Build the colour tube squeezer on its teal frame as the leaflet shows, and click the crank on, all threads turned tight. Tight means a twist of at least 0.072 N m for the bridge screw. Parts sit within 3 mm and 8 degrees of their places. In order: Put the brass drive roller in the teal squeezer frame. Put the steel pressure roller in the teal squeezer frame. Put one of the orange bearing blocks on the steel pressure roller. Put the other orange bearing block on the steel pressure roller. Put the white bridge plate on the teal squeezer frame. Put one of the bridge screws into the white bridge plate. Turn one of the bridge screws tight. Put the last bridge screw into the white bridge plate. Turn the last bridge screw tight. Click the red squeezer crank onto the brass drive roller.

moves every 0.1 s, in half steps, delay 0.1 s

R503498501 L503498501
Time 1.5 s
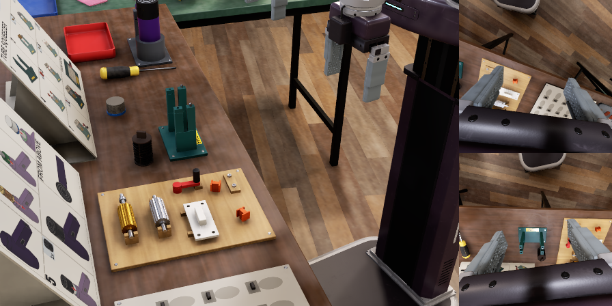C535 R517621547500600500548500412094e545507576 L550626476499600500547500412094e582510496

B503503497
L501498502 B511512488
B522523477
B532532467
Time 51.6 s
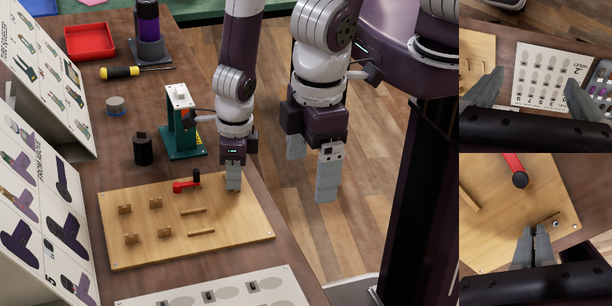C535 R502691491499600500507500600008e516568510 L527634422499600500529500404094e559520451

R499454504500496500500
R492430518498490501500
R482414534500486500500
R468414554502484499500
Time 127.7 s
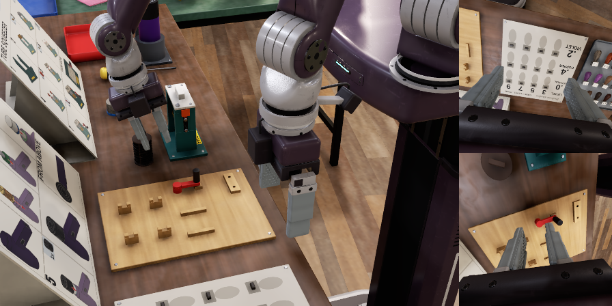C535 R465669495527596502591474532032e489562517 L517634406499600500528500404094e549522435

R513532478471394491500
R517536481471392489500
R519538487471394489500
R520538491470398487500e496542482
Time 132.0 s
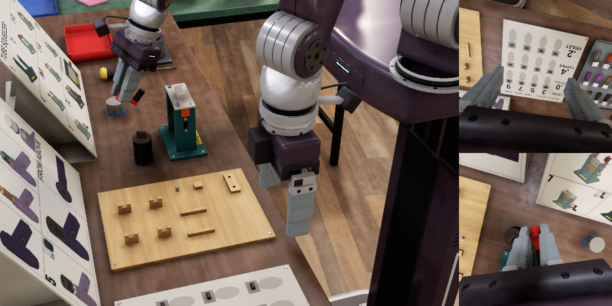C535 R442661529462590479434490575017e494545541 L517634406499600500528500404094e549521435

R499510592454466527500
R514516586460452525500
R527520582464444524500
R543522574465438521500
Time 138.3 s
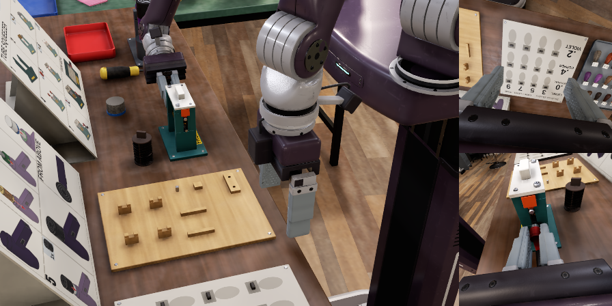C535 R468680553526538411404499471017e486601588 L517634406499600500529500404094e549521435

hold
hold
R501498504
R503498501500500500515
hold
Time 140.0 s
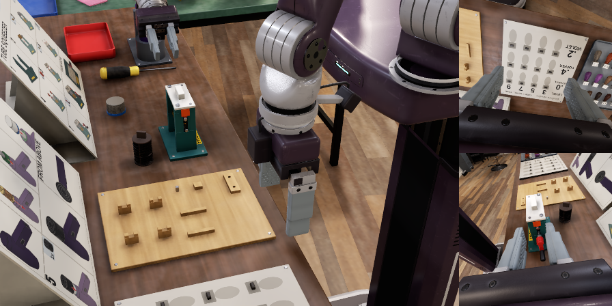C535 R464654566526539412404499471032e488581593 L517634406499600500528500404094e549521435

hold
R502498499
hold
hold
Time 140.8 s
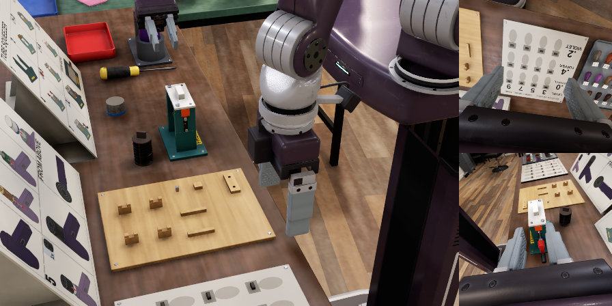C535 R464650566527538411404499471032e488578593 L517634406499600500528500404094e549521435

hold
hold
hold
hold
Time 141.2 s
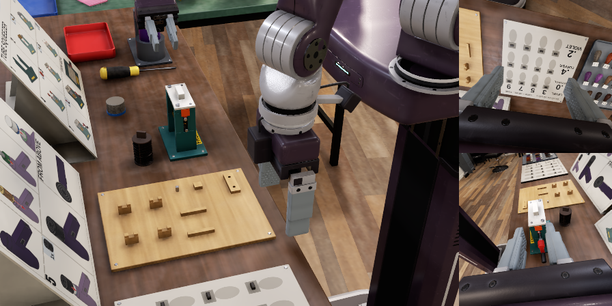C535 R464651566527538411404499471032e488578593 L516634406499600500528500404094e549521435

done
